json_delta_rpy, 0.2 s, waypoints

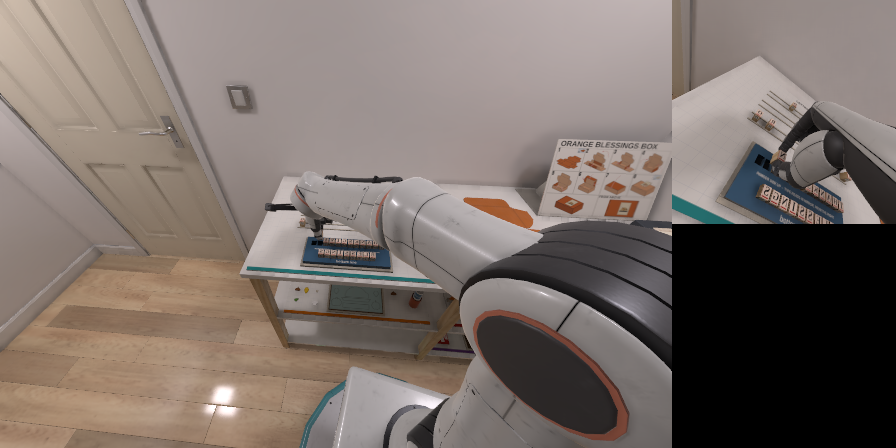R 509 370 86, 1 -1 -100, 98 19 1, 5, tips 22 49 176, 22 87 178, 10 64 89, -14 60 80, -31 59 72. Base. Camera 20 180 633, 69 19 -70, 27 -96 0

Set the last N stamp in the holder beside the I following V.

{"arm": {"position": {"x": -2.0, "y": 1.0, "z": -0.7}, "rotation": {"roll": 0.1, "pitch": 0.3, "yaw": 0.1}, "grip": 0.00, "thumb": {"thumb_x": 0.6, "thumb_y": 9.4, "thumb_z": -3.1}, "index": {"index_x": 1.1, "index_y": -9.7, "index_z": -2.8}, "middle": {"middle_x": -0.1, "middle_y": 0.2, "middle_z": 0.1}, "ring": {"ring_x": 0.0, "ring_y": -0.3, "ring_z": 0.2}, "little": {"little_x": 0.7, "little_y": -0.4, "little_z": 0.3}}, "base": {"forward": 0.0, "left": 0.1, "turn_left": 0.0}}
